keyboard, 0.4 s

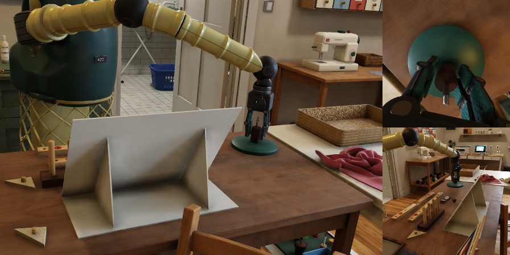R 274 509 1442, 0 100 0, -91 0 41, 41. Camera 567, 3 33 94, 100 -8 0

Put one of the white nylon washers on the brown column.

> r2 z9
